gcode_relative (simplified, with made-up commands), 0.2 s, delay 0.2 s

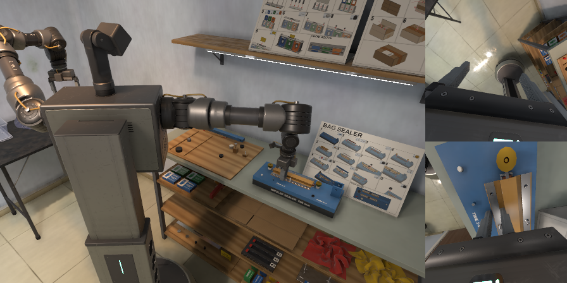R 166 -690 69, 0 0 -100, 79 -62 0, 19. L 534 381 358, 0 0 -100, 0 -100 0, 110. Base. Camera -819 -331 864, 86 -2 -52, -3 -100 -1

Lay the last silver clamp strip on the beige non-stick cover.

T1 G91 G1 X1.9 Y2.4 Z13.2 A-0.1 B0.0 C0.4 S38.3
